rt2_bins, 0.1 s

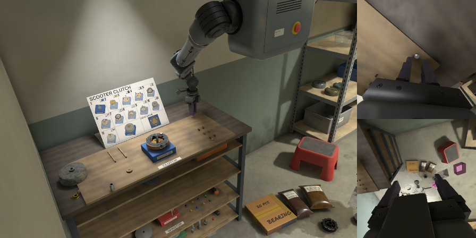R 453 -485 380, 0 0 -100, 0 -100 0, 94. L 489 46 55, 0 0 -100, 50 -87 0, 28. Base. Camera -776 904 899, 74 -44 -50, -54 -84 -7

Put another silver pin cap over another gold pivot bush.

0 128 128 128 128 128 128 0 128 128 122 128 128 128 180 128 128 128
